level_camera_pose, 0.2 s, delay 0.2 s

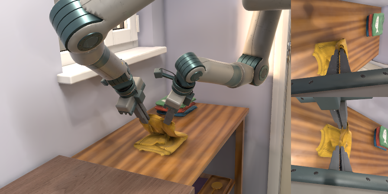R 59 393 1088, -24 81 54, 46 -39 80, 3. L -23 403 1140, 30 79 53, 39 -61 69, 5. Base. Camera 1285, -1 27 96, 100 5 0
R515598522476581554546461580003 L494601535530579553539439569005 B500500500

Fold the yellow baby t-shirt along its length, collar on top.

R513602518477580555545458579000 L492606530532576556537435567006
